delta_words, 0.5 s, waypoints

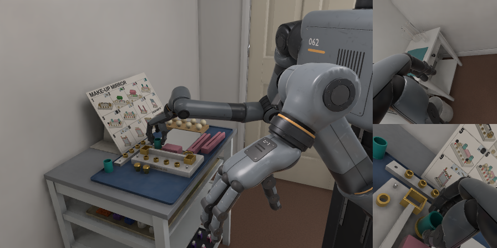R -138 497 1024, -3 100 -2, -90 -2 44, 28, tips 17 25 123, 26 70 124, 6 69 125, -14 43 57. L 79 303 355, 0 100 0, 96 0 28, 96, tips 17 13 122, 29 -106 123, 6 -107 125, -18 -107 121. Camera 1346, -2 38 92, 100 4 0

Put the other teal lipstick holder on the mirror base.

R left 31 up 16 near 20 open 17t500491500i500506500m500508500r500497508 L right 0
